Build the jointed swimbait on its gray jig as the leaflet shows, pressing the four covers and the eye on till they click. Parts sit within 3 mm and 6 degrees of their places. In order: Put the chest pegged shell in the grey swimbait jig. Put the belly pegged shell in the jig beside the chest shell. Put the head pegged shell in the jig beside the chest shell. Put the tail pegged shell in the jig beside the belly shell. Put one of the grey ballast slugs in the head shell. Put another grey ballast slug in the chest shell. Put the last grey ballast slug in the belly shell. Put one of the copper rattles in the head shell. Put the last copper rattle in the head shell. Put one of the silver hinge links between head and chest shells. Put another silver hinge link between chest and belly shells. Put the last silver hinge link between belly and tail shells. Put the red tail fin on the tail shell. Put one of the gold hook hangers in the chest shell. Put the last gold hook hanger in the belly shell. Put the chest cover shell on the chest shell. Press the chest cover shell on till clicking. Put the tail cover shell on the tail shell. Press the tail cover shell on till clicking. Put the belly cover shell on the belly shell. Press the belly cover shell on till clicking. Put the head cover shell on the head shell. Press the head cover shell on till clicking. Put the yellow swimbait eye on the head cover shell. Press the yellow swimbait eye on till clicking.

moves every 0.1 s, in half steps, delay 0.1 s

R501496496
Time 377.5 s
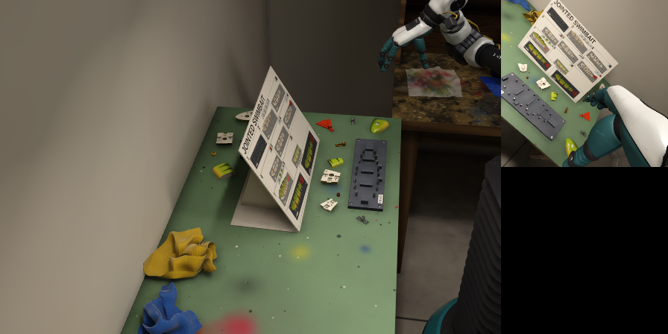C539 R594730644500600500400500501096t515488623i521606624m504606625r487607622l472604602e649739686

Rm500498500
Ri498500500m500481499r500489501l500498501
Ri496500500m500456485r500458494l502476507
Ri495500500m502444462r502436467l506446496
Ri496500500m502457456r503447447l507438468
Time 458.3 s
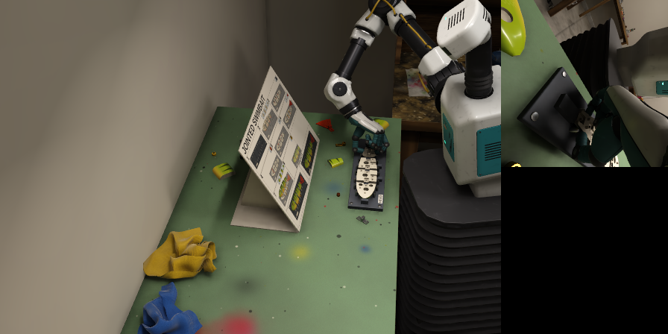C539 R572801634493590457598498479016t516524606i518567607m506543568r490542560l478540554e590711704

R501502496516500498500
R501500496510500498500
R500502497
R501502499
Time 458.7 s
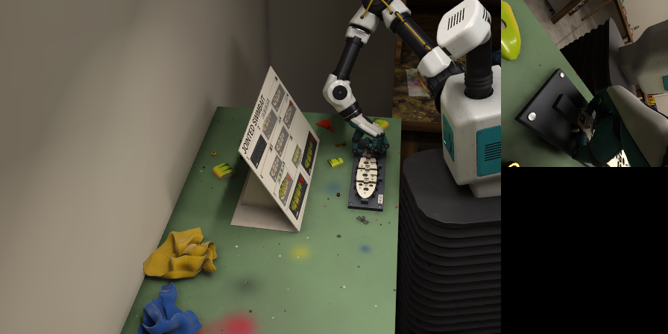C539 R572802634494593465598499479016t517524606i518567607m506543568r490542560l478540554e585706699

R501502499
R501496499
hold
hold
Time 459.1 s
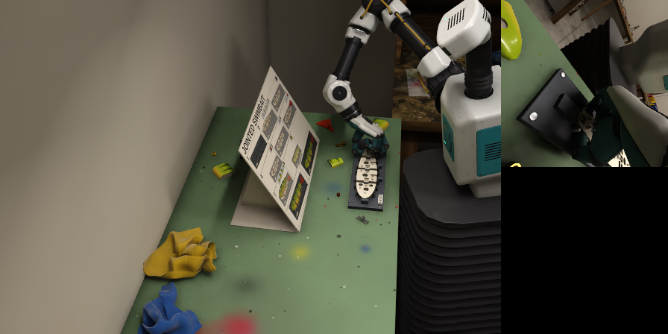C539 R572802634493593464598499479016t516524606i518566607m506543568r490542560l478540554e585706700

R503498497
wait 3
Rt500501500i500499500
Rt500499500i500501500
Rt500496500i500503500
Rt499494501i500505500
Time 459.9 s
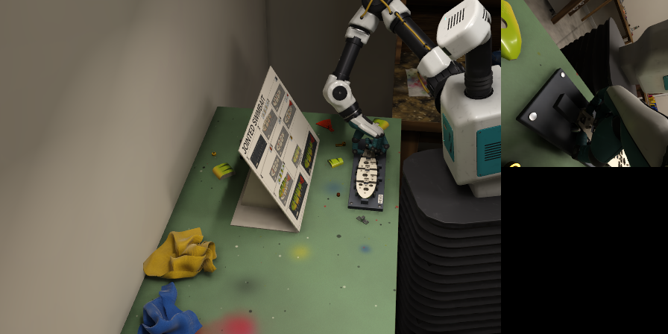C539 R572802634494593464598499479017t517524606i518568607m506543568r490542560l478540554e585706700

Rt499494500i499507500m500500503r500500502l500500502
Ri499505500m500500504
Rm500500505
Rt500501500r500500502l500500502
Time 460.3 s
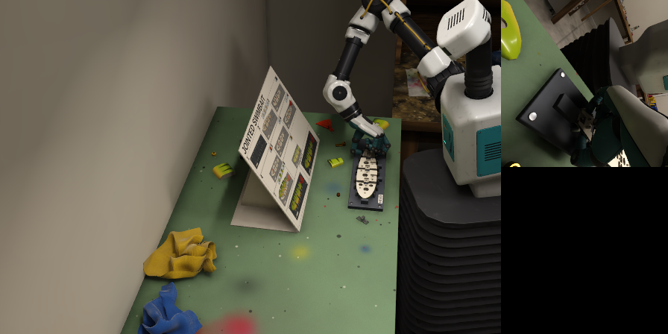C539 R572802634494593464598499479026t516518606i517574607m506543571r490542562l478540556e585706700

R501492499t501502500m500500502
R501484499r499500502l500500502
R503472497r499500502
R503462497
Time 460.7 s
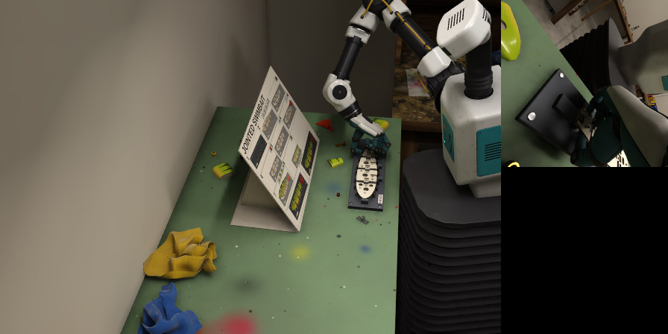C539 R572800634494593464598499479025t517519606i517574607m506543574r490541564l478540558e587705700

R503454497r500499501
R501456499l501499501
R500472497r500499501
R500488497
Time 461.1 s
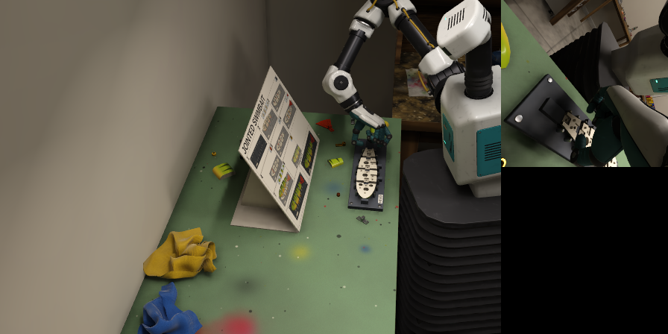C539 R572792634493593464598499479024t517520606i517574607m506543574r490541565l478540559e592703702

Rr500500501
hold
R500494500500502500500t500504500i500495500
R492480506500508497500
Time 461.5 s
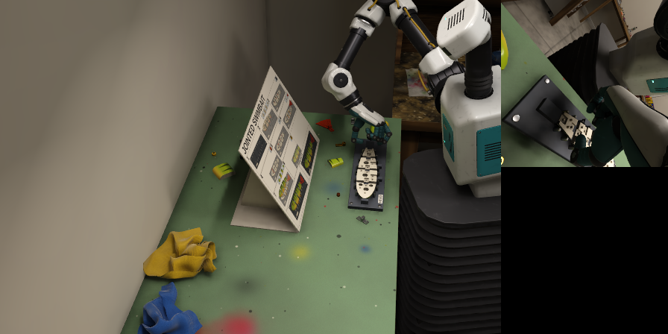C539 R572791634494593464598499479024t517520606i517574607m506543574r490540566l479539559e592704702

R478466515501518493500
R458466532501532487500t500503500i500496500
R443472545502544483500
R439480555502548480500t500502500
